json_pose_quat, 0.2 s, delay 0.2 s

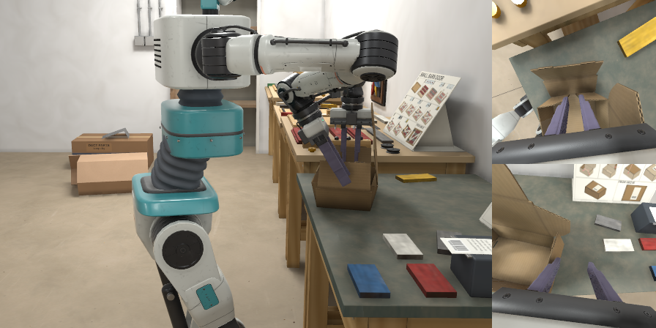R 374 -180 893, 48 -22 -85, -42 -91 0, 67. L 525 91 861, 1 -1 -100, 89 -46 1, 25. Base. Camera -199 -1328 1225, 26 94 -23, 96 -26 0
{"right": {"position": [0.374, -0.180, 0.893], "rotation": [0.059, 0.939, -0.205, 0.269], "gripper": 0.067}, "left": {"position": [0.525, 0.091, 0.861], "rotation": [0.007, 0.855, 0.519, 0.001], "gripper": 0.025}, "base": [0.000, 0.000, 0.000]}

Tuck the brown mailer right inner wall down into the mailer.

{"right": {"position": [0.367, -0.173, 0.892], "rotation": [0.071, 0.931, -0.240, 0.267], "gripper": 0.068}, "left": {"position": [0.521, 0.089, 0.849], "rotation": [-0.003, 0.857, 0.515, -0.002], "gripper": 0.021}}
